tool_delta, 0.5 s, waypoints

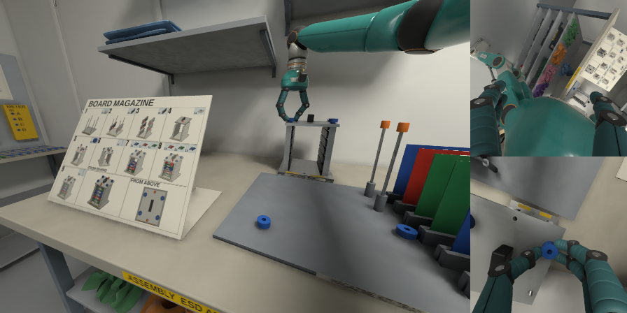R 199 19 575, -1 100 0, -100 -1 -1, 17, tips 0 -18 146, 12 17 146, -12 16 146. L -242 145 -363, 21 58 79, -25 -75 62, 126, tips 0 75 145, 12 -74 147, -12 -74 147. Base. Head -46 16. Camera 230, 0 28 96, 100 0 0

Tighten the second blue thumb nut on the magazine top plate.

R500501500499500620485t500519492i500488495m500489496 L500500500 B500500500
